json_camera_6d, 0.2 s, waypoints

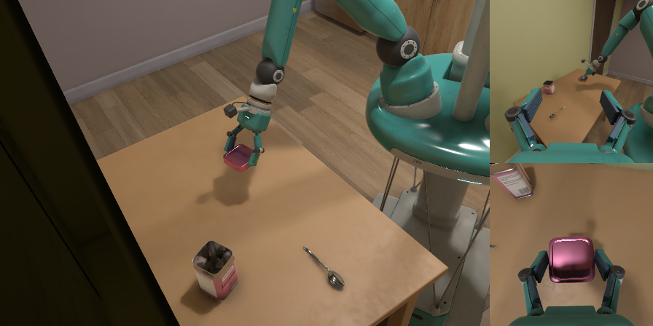R -13 -18 1137, -33 90 29, -69 -44 58, 79. L 439 -76 745, -94 -8 32, 30 -62 72, 96. Camera 890, -10 -72 -68
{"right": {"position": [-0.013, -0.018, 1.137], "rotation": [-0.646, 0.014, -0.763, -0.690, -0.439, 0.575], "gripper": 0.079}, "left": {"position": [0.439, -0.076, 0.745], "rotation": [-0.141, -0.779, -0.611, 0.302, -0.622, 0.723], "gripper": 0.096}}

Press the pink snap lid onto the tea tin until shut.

{"right": {"position": [-0.023, 0.015, 1.093], "rotation": [-0.614, 0.026, -0.789, -0.733, -0.391, 0.557], "gripper": 0.064}, "left": {"position": [0.439, -0.075, 0.745], "rotation": [-0.141, -0.779, -0.611, 0.303, -0.621, 0.723], "gripper": 0.096}}
